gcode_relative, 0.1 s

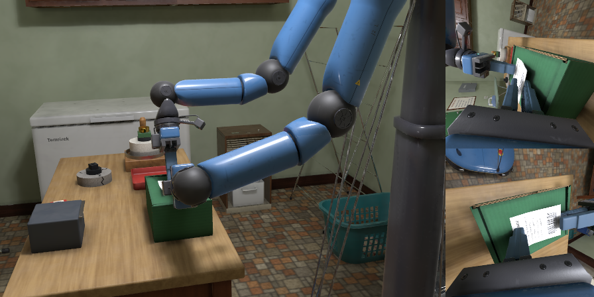R 549 11 956, -8 42 -91, -17 89 42, 0. L 528 115 966, 19 -92 -34, -7 33 -94, 13. Base. Camera 457 1153 1351, -4 -96 -27, -100 4 -2

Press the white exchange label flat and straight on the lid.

G4 P0
